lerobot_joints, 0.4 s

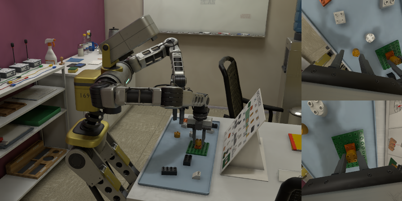R joints 96 16 -111 87 -82 72 -14, 460 -39 42, 0 0 -100, 99 -14 0, 30. L joints 116 31 -122 121 -79 64 -62, 354 109 86, 0 0 -100, 61 -79 0, 47. Torso joints 310. Base. Camera 411 -1484 742, -12 94 -33, 99 13 1
{"right_j1.pos": 96.5, "right_j2.pos": 16.0, "right_j3.pos": -110.7, "right_j4.pos": 86.6, "right_j5.pos": -82.3, "right_j6.pos": 71.8, "right_j7.pos": -13.6, "right_grip.pos": 28, "left_j1.pos": 115.5, "left_j2.pos": 31.4, "left_j3.pos": -122.2, "left_j4.pos": 120.7, "left_j5.pos": -79.4, "left_j6.pos": 64.1, "left_j7.pos": -61.5, "left_grip.pos": 42, "t1.pos": 309.9, "forward.pos": 0.0, "left.pos": 0.0, "turn_left.pos": 0.0}

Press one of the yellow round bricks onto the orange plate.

{"right_j1.pos": 96.3, "right_j2.pos": 16.1, "right_j3.pos": -110.8, "right_j4.pos": 86.6, "right_j5.pos": -82.5, "right_j6.pos": 71.6, "right_j7.pos": -13.7, "right_grip.pos": 19, "left_j1.pos": 115.5, "left_j2.pos": 31.4, "left_j3.pos": -122.2, "left_j4.pos": 120.7, "left_j5.pos": -79.4, "left_j6.pos": 64.0, "left_j7.pos": -61.6, "left_grip.pos": 42, "t1.pos": 309.9, "forward.pos": 0.1, "left.pos": 0.0, "turn_left.pos": 0.0}
